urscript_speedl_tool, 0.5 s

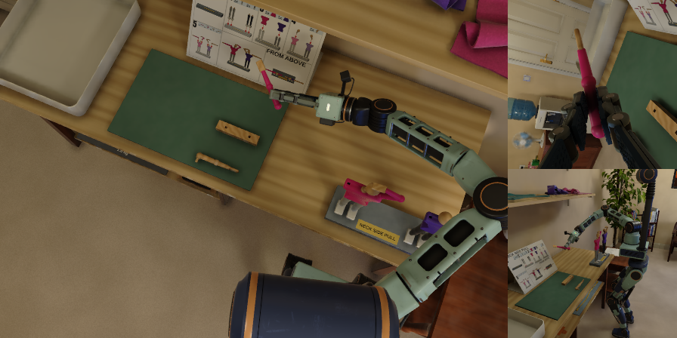R 70 1221 549, -91 27 32, 39 81 43, 14. Base. Camera 1481, 0 96 27, 100 0 0

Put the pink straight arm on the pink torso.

speedl(in_tool([0.000, 0.000, 0.000, 0.00, 0.00, 0.00]), a=5)
rq_move(255)
set_base([0.008, -0.036, -0.002])
